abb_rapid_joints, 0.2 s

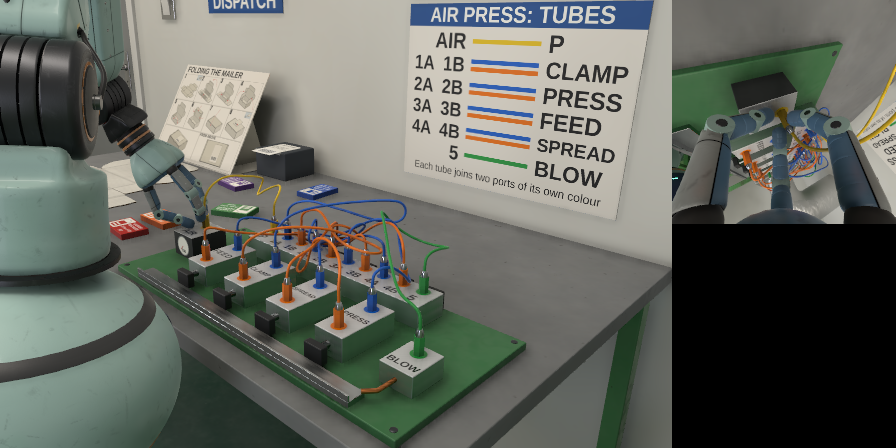R joints -44 35 122 -62 46 144, 351 167 69, 31 -49 -81, 61 -55 57, 17, tips 0 -21 146, 12 6 144, -15 2 145. Torso joints 292. Base. Camera -350 -575 406, 79 51 -34, 54 -84 0
MoveAbsJ [-44.3,34.9,122.3,-61.5,46.2,144.3], vmax, fine, tool0;
g_MoveTo 17.5;
Set_thumb [0.0,-21.4,145.8];
Set_index [12.2,5.8,144.4];
Set_middle [-15.1,2.1,145.3];
Set_torso [292.2];
Set_base [0.0,0.0,0.0];

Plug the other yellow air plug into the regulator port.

MoveAbsJ [-45.1,33.8,122.5,-60.1,47.0,143.3], vmax, fine, tool0;
g_MoveTo 21.1;
Set_thumb [0.0,-20.9,145.9];
Set_index [16.2,7.8,144.4];
Set_middle [-19.1,6.1,145.3];
Set_base [0.0,0.2,0.0];
